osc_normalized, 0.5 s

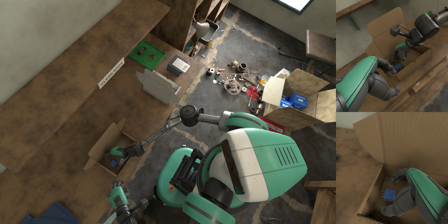R 523 235 852, -6 57 -82, 99 -5 -11, 72, tips 15 3 125, 23 91 125, 7 91 126, -10 41 66, -21 39 59. L 383 302 962, 7 -30 -95, -95 26 -15, 32, tips 15 -23 124, 23 -70 126, 6 -70 125, -10 -40 66, -21 -39 59. Base. Camera 310 239 1965, 9 -38 -92, -85 -52 13

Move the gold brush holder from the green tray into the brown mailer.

[-0.120, -0.208, 0.481, -0.107, -0.105, 0.027, -0.51, 0.000, 0.000, 0.000, 0.000, 0.000, 0.000, 0.000, 0.000, 0.000, 0.000, 0.000, 0.000, 0.000, 0.000, 0.000, 0.000, 0.000, 0.000, 0.000, 0.000, 0.000, 0.34, 0.000, 0.000, 0.000, 0.000, 0.000, 0.000, 0.000, 0.000, 0.000, 0.000, 0.000, 0.000, 0.000, 0.000, 0.000, 0.000, 0.000, 0.000]
